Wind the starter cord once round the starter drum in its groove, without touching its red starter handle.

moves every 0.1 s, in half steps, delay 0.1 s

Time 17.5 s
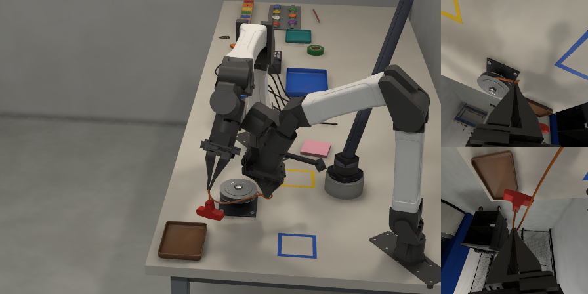C530 R493728592478582448597522492002 L529749623463591520507524403002

R496502462 L479500489498488500500
hold
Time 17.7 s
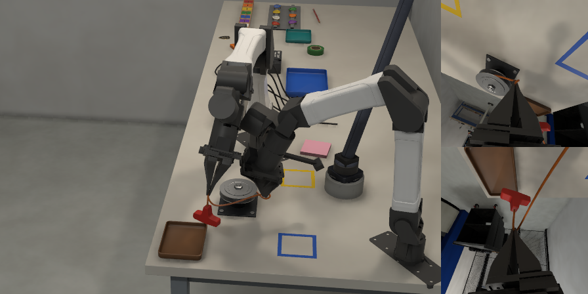C530 R493729589479582447597522496002 L528749623462591519509524403002

hold
hold
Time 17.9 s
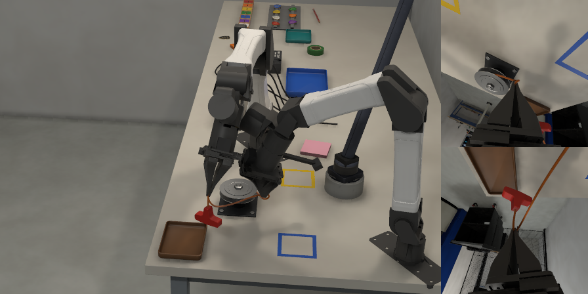C530 R493728589480582446597522497002 L528749623462591519510524404002

hold
hold
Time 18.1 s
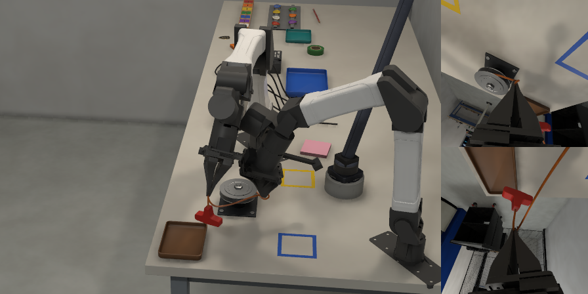C530 R493728589480582446597522497002 L528749623462591519510524404002

hold
hold
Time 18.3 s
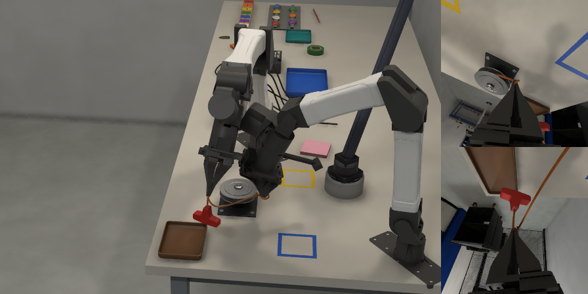C530 R493728589480582446597522497002 L528749623462591519510524404002

hold
hold
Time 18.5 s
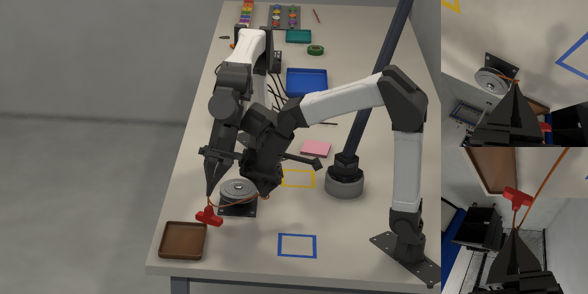C530 R493728589480582446597522497002 L528749623462591519510524404002

hold
L490500494498496500529
